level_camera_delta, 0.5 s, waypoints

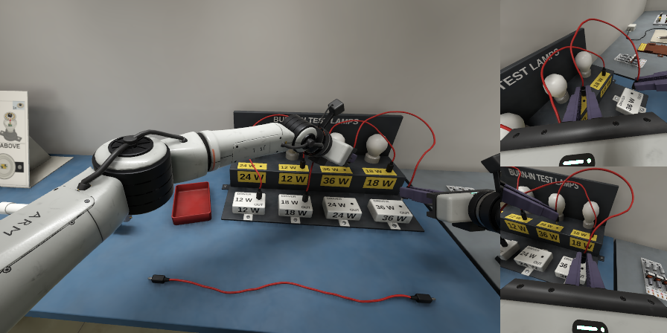R 396 362 435, -9 50 86, 100 0 10, 12. L 277 325 548, 70 50 50, 58 0 -81, 12. Base. Camera 453, 0 55 84, 100 0 0

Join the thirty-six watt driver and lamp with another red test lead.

R501506499500500500488 L499507502500500500488 B500500500
